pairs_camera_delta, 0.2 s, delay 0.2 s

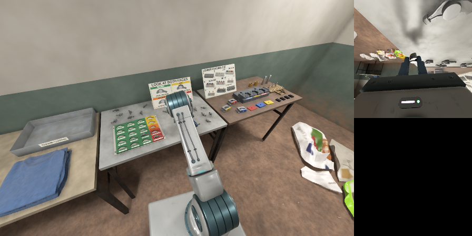R 148 50 980, 68 53 51, -15 -57 80, 20. Base. Camera 757, 0 -73 -68

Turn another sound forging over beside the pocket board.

position x=-11 y=-7 z=-10 rotation rx=-12.2 ry=-7.8 rz=-11.0 grip=-2 | base forward=+0 left=+0 turn_left=+0.0
